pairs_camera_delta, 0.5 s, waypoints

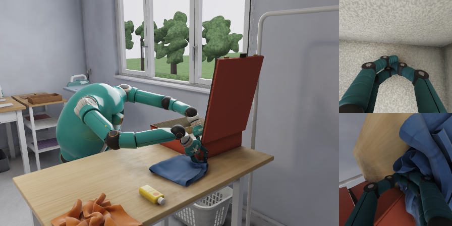R 184 244 1443, 61 65 45, -70 71 -7, 0, tips 0 2 142, 12 13 146, -12 16 149. L 216 209 1610, 38 90 -20, -76 18 -63, 0, tips 0 -1 141, 12 -2 144, -12 7 137. Base. Camera 624, -1 -97 -25

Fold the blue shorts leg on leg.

R: position x=+7 y=+7 z=-24 rotation rx=-1.5 ry=+1.9 rz=-0.5 grip=+1 thumb thumb_x=+0 thumb_y=+19 thumb_z=-13 index index_x=+0 index_y=-17 index_z=-8 middle middle_x=+0 middle_y=-29 middle_z=-14 | L: position x=-4 y=+26 z=+8 rotation rx=+1.6 ry=-0.1 rz=+0.9 grip=+1 thumb thumb_x=+0 thumb_y=-19 thumb_z=-12 index index_x=+0 index_y=+15 index_z=-8 middle middle_x=+0 middle_y=+8 middle_z=-1 | base forward=+0 left=+0 turn_left=+0.0
